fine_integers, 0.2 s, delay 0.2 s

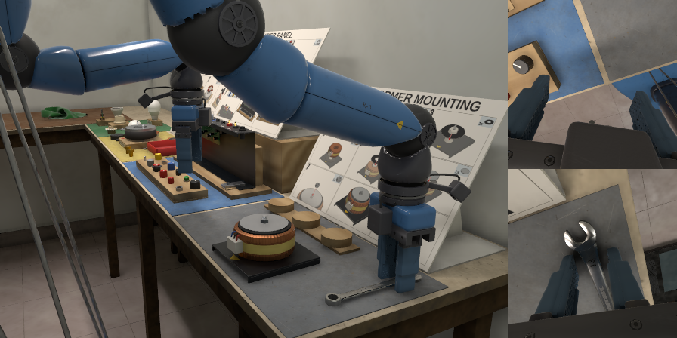R 531 -205 12, 0 0 -100, -18 -98 0, 34. L 386 248 114, 0 0 -100, -56 -83 0, 90. Base. Camera 37 -652 350, 47 84 -26, 87 -49 -1
53149,-20541,1204,31269,-2912,24,3363,38613,24828,11378,30030,-9213,27,8953,0,0,0

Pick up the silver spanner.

53177,-20536,1196,31268,-2915,33,566,38626,24829,11378,30031,-9212,37,8953,1,6,4
